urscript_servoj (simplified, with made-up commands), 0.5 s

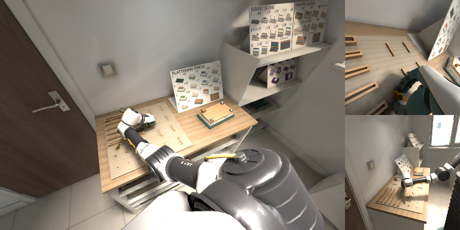R joints 37 -5 46 -41 -77 85, 579 -284 24, 0 0 -100, 26 -97 0, 26, tips 15 26 124, 24 67 125, 6 68 125, -10 40 67, -21 39 59. Torso joints 424. Base. Head -40 46. Camera 56 -55 707, 53 -44 -72, -64 -77 0
servoj([0.6424, -0.0801, 0.8094, -0.7158, -1.3444, 1.4799])
rq_move(186)
set_thumb([0.015, 0.026, 0.124])
set_index([0.024, 0.067, 0.125])
set_middle([0.006, 0.068, 0.125])
set_ring([-0.010, 0.040, 0.067])
set_little([-0.021, 0.039, 0.059])
set_torso([0.424])
set_base([0.000, 0.000, 0.0000])
set_head([-0.6977, 0.8042])

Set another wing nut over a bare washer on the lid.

servoj([0.6422, -0.0800, 0.8095, -0.7155, -1.3442, 1.4789])
rq_move(218)
set_thumb([0.015, 0.030, 0.124])
set_index([0.024, 0.060, 0.125])
set_middle([0.006, 0.059, 0.125])
set_base([0.000, 0.000, 0.0004])
